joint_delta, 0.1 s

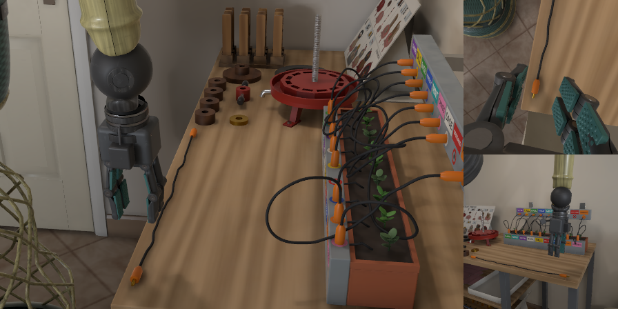R joints 146 24 -21 137 -30 -5 108, 451 -413 122, 3 7 -100, 95 -31 0, 46. Torso joints 707. Base. Camera 494 -1295 642, 11 89 -45, 99 -12 0

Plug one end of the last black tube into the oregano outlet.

R468459484510484530483500 B500500500
